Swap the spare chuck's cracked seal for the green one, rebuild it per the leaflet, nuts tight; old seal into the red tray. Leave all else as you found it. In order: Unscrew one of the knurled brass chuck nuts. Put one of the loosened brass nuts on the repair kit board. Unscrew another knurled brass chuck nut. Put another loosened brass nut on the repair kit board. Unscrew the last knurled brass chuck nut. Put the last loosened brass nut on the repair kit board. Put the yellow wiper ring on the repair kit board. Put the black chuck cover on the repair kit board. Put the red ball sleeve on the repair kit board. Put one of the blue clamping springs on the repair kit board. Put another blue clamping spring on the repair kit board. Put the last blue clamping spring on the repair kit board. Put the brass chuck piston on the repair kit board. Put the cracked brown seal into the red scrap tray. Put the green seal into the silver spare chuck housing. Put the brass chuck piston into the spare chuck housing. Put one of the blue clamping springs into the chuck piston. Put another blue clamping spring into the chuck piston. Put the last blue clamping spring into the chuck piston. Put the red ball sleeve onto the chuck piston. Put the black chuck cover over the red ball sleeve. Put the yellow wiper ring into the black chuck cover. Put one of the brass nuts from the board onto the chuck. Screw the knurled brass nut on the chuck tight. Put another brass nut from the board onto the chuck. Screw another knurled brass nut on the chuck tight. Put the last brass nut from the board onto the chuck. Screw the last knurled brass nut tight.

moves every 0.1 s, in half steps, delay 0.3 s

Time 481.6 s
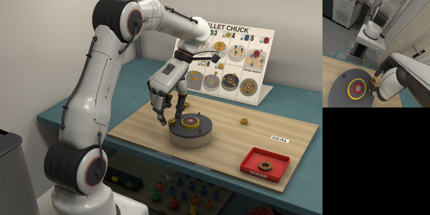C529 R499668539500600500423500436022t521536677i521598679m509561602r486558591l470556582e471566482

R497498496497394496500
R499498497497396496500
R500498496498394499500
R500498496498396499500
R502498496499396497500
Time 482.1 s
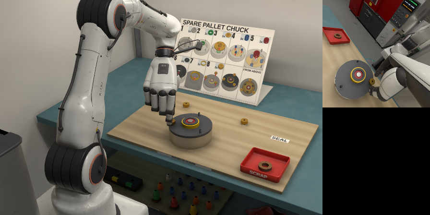C529 R499667539500600501496501400022t521536677i521598679m509562605r486557594l469556584e461563482

R502498496499394497500
R500496496501392498500i501499499r499500500
R500496496501394498500
R500498496503398499500
R499500497502400501500t500503500i500498500
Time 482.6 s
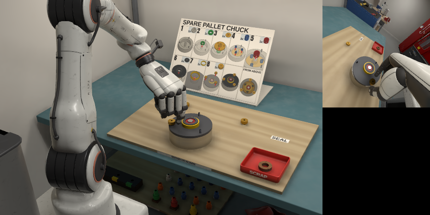C529 R499667538499600499582500442022t521536677i521598679m509562605r486557594l469556584e449554465

R500498496503410499500t500508500i500493500
R501498498503426499500t500511500i500490500
R501508498503446499500t500501500i499500500
R501516498504464500500t500504499i500497499m500500498r500501498l501500499
R499514497504482500500t500503500i500497500m500499500r500501500l501500500
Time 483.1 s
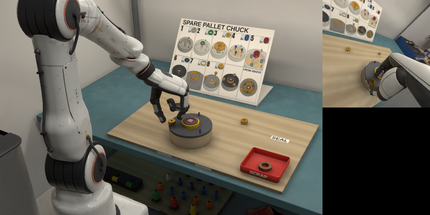C529 R499667538500600498595501533018t521539677i523595678m508562605r485557594l469556584e444549439

R499510497t500502500i500498500m500499500
Rt500504499i500496499m500500497r500500497l500500498
Rt500506498i500493498m500500495r500500496l501500496
R501500498500508500500r500500496
R501500498500516500500t501507498i501493498m500500495r500500496l501501496
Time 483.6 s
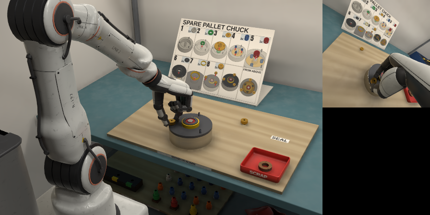C529 R500670538500600500580500559008t521546677i522589678m509561605r486557594l470556584e442549435

R499500497500528500500m500500496r500501496
R499498497500540500500m500500496r500501496l501501497
R498498499500554500500m500500496r500501496l500501497
R498500499500564500500m500500496r500501496l500501497
R498498499498570499500m500500496r500501496l500501497
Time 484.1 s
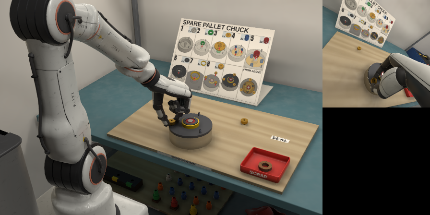C529 R499670538500600500587500549007t521547676i523588677m509562598r486557587l470557578e443549436

R498498499497572501500m500500496r500501497l500501497
R498500499497572501500m500501497r500501497
R500500500497572501500
R498498499499572502500m500502498r499502499
R498498499499572502500
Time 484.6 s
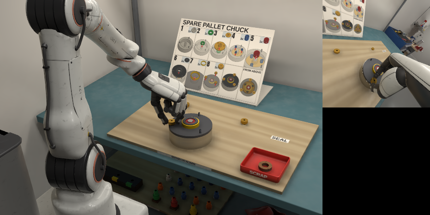C529 R499670538501600501600499491007t522547676i523588677m509562592r486558582l469559574e446550450

R500500500499570502500
R500500500499570502500
R498498499499572502500
R498498499499572502500
R500500500499572502500
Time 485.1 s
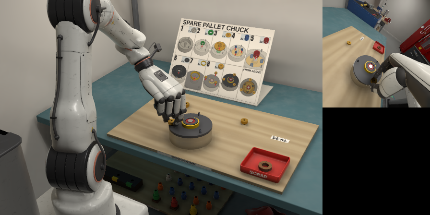C529 R499670538501600501572500430008t522547676i523588677m509564589r486560580l469559573e451555469

R500498500501572503500
R499498497501570503500
R499498497502570501500
R500498500502570501500
R500498500502572501500
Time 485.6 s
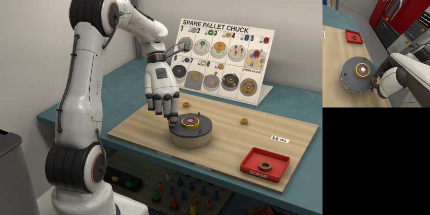C529 R499670539501600500510500401008t522547676i523588677m509564589r486560580l469559573e459563482

R501498498502568501500
R501498498502568501500
R499498497502558501500
R499498497504546502500
R499498497504532502500
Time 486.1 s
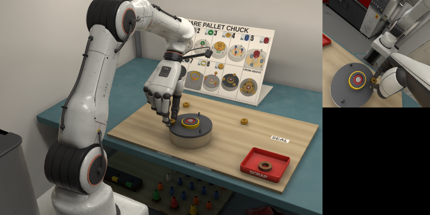C529 R499670539501600499446500416008t522547676i523588677m509564589r486560580l469559573e468567485

R499498497502520501500
R498498499502510501500
hold
hold
Rt500506499i500496499r500501499
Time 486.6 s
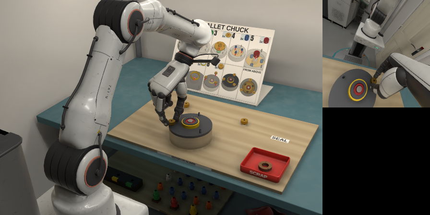C529 R499670539501600499417500444008t522546676i523587677m509564589r486560580l469559573e472567482

Rt500502500i500499500
Rt500499500i500501500r500499500
Rt500499500i500501500r500499500
Rt500498500i500502500
Rt500498500i500503500
Rt500493500i500506500m500499502r500500502l500499502
Ri499505500m500500503r500499502
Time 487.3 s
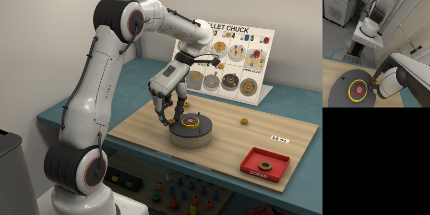C529 R499670539500600500417500445011t522544676i523588677m509564589r486560580l469559573e472566482

Ri499504501m500499508r500498508l501497507
Ri499502501m500499508r500499506l501499505
R499496497500498500500t500499500m500498511r500499504l501499503
R499488497500488500500m500499507r500500503l501498504
R501480498500474500500m500499505l501498504
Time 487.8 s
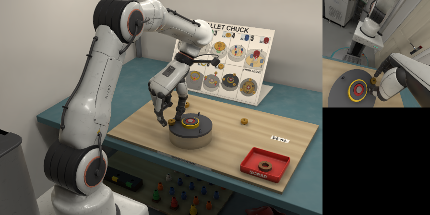C529 R499670539500600500417500444021t522537676i522595678m509564592r486558583l469557576e472566482

R499484497500452500500m500500503r500500503
R498490499500434500500i500500499r500500503l500500502
R496496498498416499500r500500503l500501502
R497498496498400499500
R497500496496394498500r500499502
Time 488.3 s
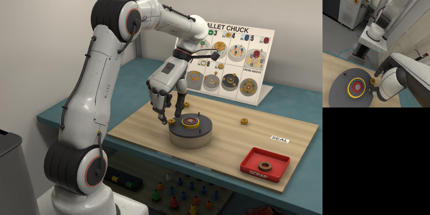C529 R499667539500600501430500429021t521537676i522596678m509561604r486558590l470555582e470566482

R499498497497396496500
R500498496499394497500
R500498496498396499500
R500498496498396499500
R500498496499394497500
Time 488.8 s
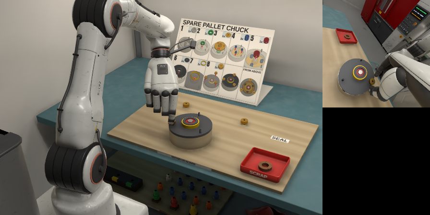C529 R499667539500600501513501401021t521537676i522596677m509562605r486557594l469556585e458562481

R500496496501396498500
R500498496501394498500
R500498496501398498500
R499498497503400499500t500502500
R499498497503412499500t500507500i500495500
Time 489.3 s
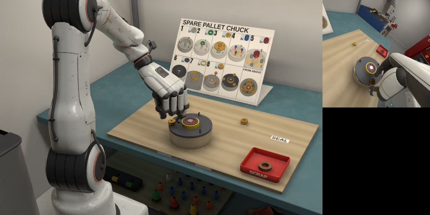C529 R499667538499600499590500456021t521537676i522596677m509562605r486557594l470556585e448552460

R500500496503424499500t500510500i500491501
R501508498503442499500t500504500i500490500
R501516498504462500500t500503500i500496500
R501516498504480502500t499500500i500498500
R499510497502494501500t500505499i500495499m500500499r500501498l501500499
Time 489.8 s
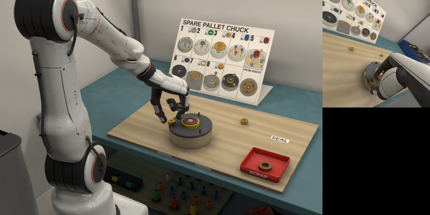C529 R499667538500600498592500540013t522543676i522592678m509561605r486557594l470556585e443549437

Rt501506498i501492498m500500496r500500496l501500496
Rt501508498i501490497m500500495r500500496
R499500497500506500500t501508498i502490497m500500495r500500496l501500496
R499500497500516500500t501509498i502489497m500500495r500500496l501501496
R499500497500528500500t501510498i502488497m500500496r500500496
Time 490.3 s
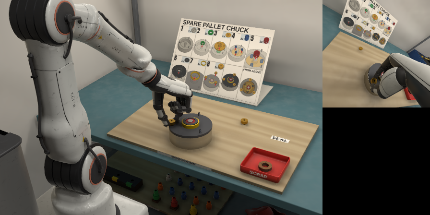C529 R500670538500600500583500556007t521546676i522588678m509562604r486557592l470556583e442549435

R498500499500538500500t501511497i501487496m500500496r500501496l500501497
R498500499500546500500t501511497m500500496r499501496l500501497
R498500499500554500500t502512496i502485495m500500496l500501497
R498500499498556499500t502513496m500501496r499501497l500501497
R498500499498556499500
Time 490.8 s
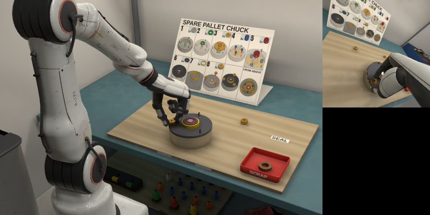C529 R500670538500600500592500539006t521547676i522587678m510562596r487557586l470557577e443549438

R498500499499556502500m500501497r500502498l500501498
R498498499499558502500
R498498499497558501500
R498500499497556501500r500502498
R498500499499556502500
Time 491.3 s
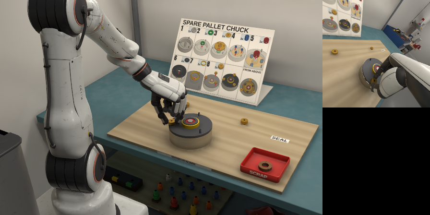C529 R499670538501600501599500489007t521547676i522587678m510563591r486558581l469558573e446550451

R498498499499558502500
R498498499499556502500
R498498499500558500500
R500498500500558500500
R501498503499556502500
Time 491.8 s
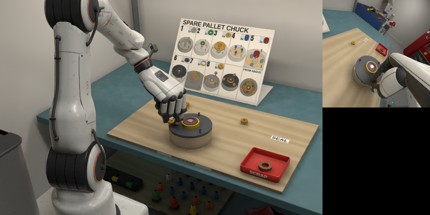C529 R499670538501600500579500439007t520547676i522587678m510563589r486561579l469559572e450554467

R501498503499556502500t506513497i502486496l500501500
R502498501502556501500
R502498501502556501500
R506498501502556501500
R506498501502558501500
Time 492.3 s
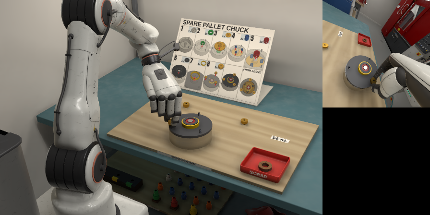C529 R498670538501600499536499407006t518547676i522587678m510563589r486561579l469559572e455560479

R506498501502556501500t508511497m499501500
R507498499500556500500
R510498499501556498500
R510500499503556499500
R511498497503556499500t510508498i502489497
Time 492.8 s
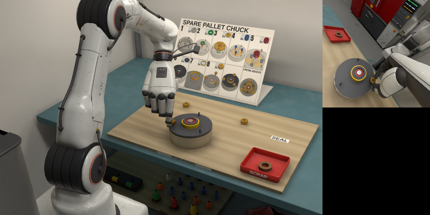C529 R497670539500600500483500401003t518550675i522585678m510563589r486561579l469560572e462565485

R512498495503552499500
R513498493502544501500
R511498492502532501500t511507498i501491497
R508500493503522499500t510507498i500492497
R508500493503516499500t509506499i500493498
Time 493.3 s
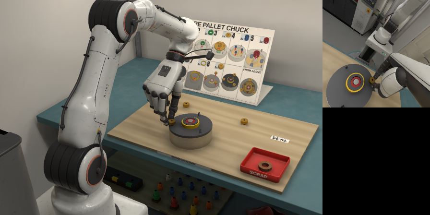C529 R497670540500600499436500423002t517551675i523584677m509564589r486561579l469560572e469567485

R509500491501514498500t510508498i501492497
R509500491501514498500t511510498i501490497
R508500490501514498500
Ri501489497
Ri501490497
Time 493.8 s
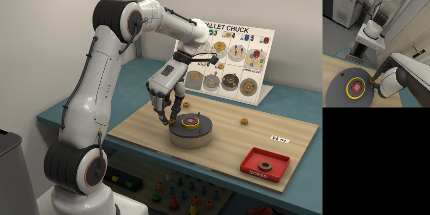C529 R498670540500600500421499439003t517550675i522584677m509564589r486561579l469560572e471567483

R509500491i501491497
Rt511508498i501493498
R500498496500500500500t510506498i501494498
R500498496i501493498
hold
Ri500496499
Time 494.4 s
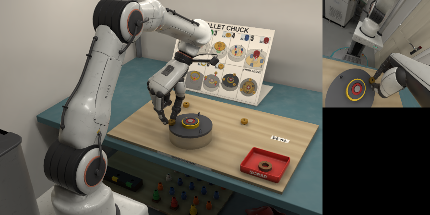C529 R498670540500600500417500444003t518550675i522584677m509564589r486561579l469560572e472567482

Rt506506499
R508500490t503503500i500498500
R511500488t500499500i500500499
R512502486501500498500i500501500
Rt502498500i500501500
Rt502499500i500500499
Rt502498499i500502499
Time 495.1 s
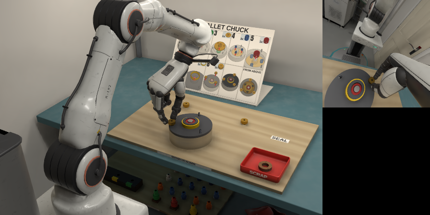C529 R498670540499600500417499444004t518549676i522584677m509564589r486561579l469560572e472567482

Rt502492500i499508500m500497505r500498506l501498505
Rt503490501i499510501m500499505r500498505l500498504
Rt502493501m500499510r500497510l500498506
Rm500500506r500499506l500499503
Ri500500501r500500505l502497505
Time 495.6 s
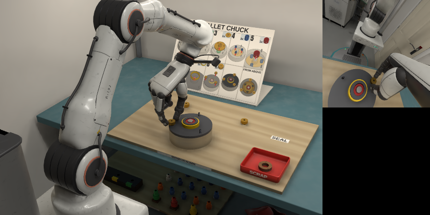C529 R499670539500600500417500444012t520543675i522589677m509563590r486560581l469559573e472566482

Ri500499500m500500503r500500503l501499505
Rm500500503r500500503l501499504
Rm500500503
R498490499m500500503r500499502l501500502
R499478497m500500503
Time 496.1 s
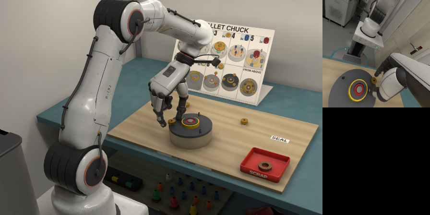C529 R499670539500600500417500444022t522536676i521598679m509562599r486558591l470555581e472566482

R505468498500496500500m500500503
R515464502500488500500
R524472506498478499500
R528486507498472499500
R533496507498468499500
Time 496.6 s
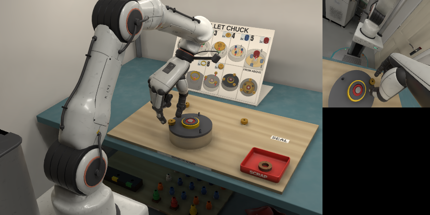C529 R499666539500600500418500443022t522536676i522597678m509561604r486557594l470556585e471566481

R537498507498466499500
R543500510498460499500
R551500512498452499500
R557500513498446499500
R561500513501442498500
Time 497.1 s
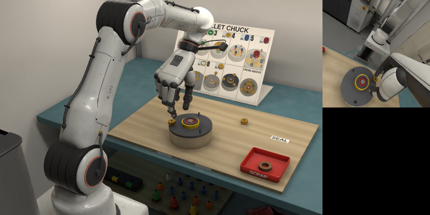C529 R508662541500600500435500424022t522536676i522597678m509561605r486557594l470556585e473569485

R564500512501440498500
R564498512499440497500
R563500514499440497500
R563500514499440497500
R564498512500440496500
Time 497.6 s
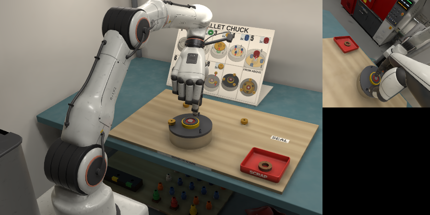C529 R523662545499600500480500402022t522536676i522597678m509561605r486557594l470556585e475575491

R566498513502440496500
R563498514502442496500
R565498515501440498500
R563498514501440498500
R564498512502442496500
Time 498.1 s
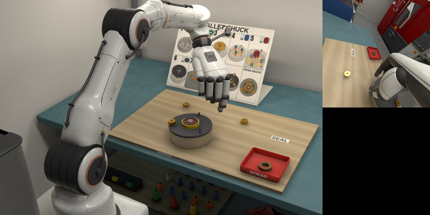C529 R540662549499600499535500406022t522536676i522597678m509561605r486557594l470556585e474575491

R562512512504444497500
R557530513504446497500
R543552510504458497500
R525568505504476497500
R509560500
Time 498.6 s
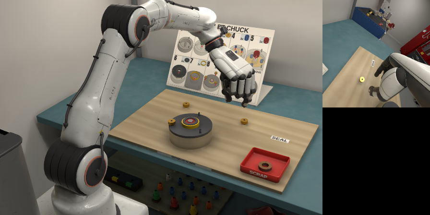C529 R558663554499600499579500438022t522536676i522597678m509561605r486557594l470556585e475571487

R501540498502498496500
R498520499
hold
R499500497
hold
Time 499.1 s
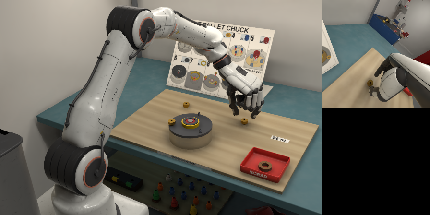C529 R564677555500600499590500456022t522536676i522597678m509561605r486557594l470556585e478573487

hold
R500502500
R500506500
R501508498
R499508497
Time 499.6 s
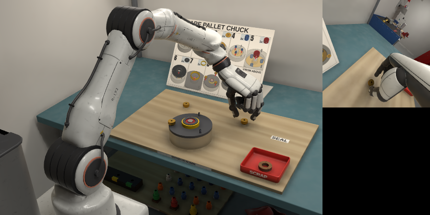C529 R564679555500600500590500456022t522536676i522597678m509561605r486557594l470556585e478573487

R499508497
R498508499
R500508500
R500510500
R499508497
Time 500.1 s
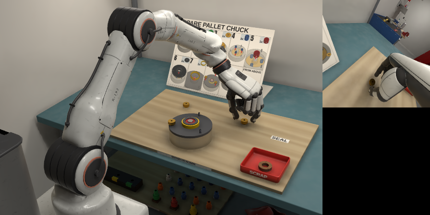C529 R565681555500600500590500456022t522536676i522597678m509561605r486557594l470556585e479574488

R499506497
R499504497
R499504497
R498498499t500499500
Rt500503500i500496500m500501500r500500499l500500499
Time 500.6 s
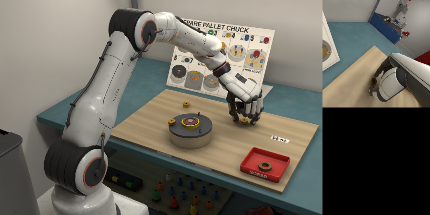C529 R565684556500600500590500456022t522536676i522597678m509561605r486557594l470556585e479575489

Rt500507499i501493499m500500496r500500496l500500496
Rt500508499i501491498m500500495l501500496
Rt500507499m500500495r500500496l501501496
Rm500500495r500500496l501501496
Rt500498502i499502502m499500506r499500504l500500504
Rt500496501i499505501m499500507
